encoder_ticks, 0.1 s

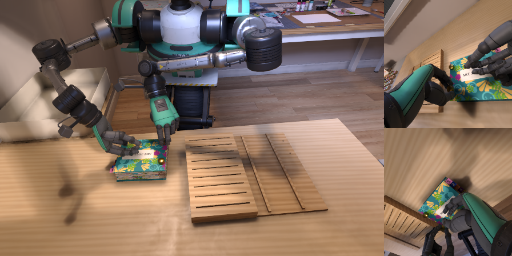R joints 87 55 -79 100 -72 72 -60, 507 -92 82, -15 92 -35, 6 -35 -94, 11, tips 15 34 125, 23 60 125, 6 59 125, -10 40 66, -21 39 60. L joints 109 14 -102 111 62 -100 126, 456 -19 70, 1 0 -100, -87 -49 0, 12, tips 15 -31 124, 23 -58 125, 7 -59 125, -10 -42 56, -22 -42 51. Torso joints 173. Base. Camera 990 154 570, -76 -11 -64, -12 99 -3
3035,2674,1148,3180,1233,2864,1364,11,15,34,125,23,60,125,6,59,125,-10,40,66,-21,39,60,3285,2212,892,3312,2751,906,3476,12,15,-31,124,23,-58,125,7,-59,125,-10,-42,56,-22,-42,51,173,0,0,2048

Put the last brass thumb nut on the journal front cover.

3027,2675,1147,3176,1238,2858,1355,14,15,34,124,23,60,125,7,67,127,-10,40,66,-21,39,60,3283,2209,891,3309,2749,907,3477,0,16,-44,120,23,-54,123,6,-51,122,-10,-42,56,-22,-41,51,172,0,0,2048
